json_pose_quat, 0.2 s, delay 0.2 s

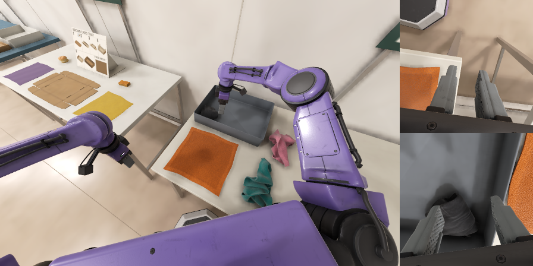R 646 -248 956, 0 0 -100, -92 39 0, 65. L 386 218 1005, 0 0 -100, 65 76 0, 28. Base. Head -11 54. Camera 121 -15 1489, 57 -12 -81, -20 -98 0
{"right": {"position": [0.646, -0.248, 0.956], "rotation": [0.001, -0.551, 0.835, -0.001], "gripper": 0.065}, "left": {"position": [0.386, 0.218, 1.005], "rotation": [0.001, -0.348, -0.938, -0.002], "gripper": 0.028}, "base": [0.000, 0.000, 0.000], "head": [-0.201, 0.949]}

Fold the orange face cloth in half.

{"right": {"position": [0.626, -0.236, 0.953], "rotation": [-0.002, -0.640, 0.769, 0.002], "gripper": 0.061}, "left": {"position": [0.378, 0.165, 0.989], "rotation": [0.001, -0.347, -0.938, 0.001]}, "base": [0.000, 0.000, -0.001], "head": [-0.199, 0.949]}
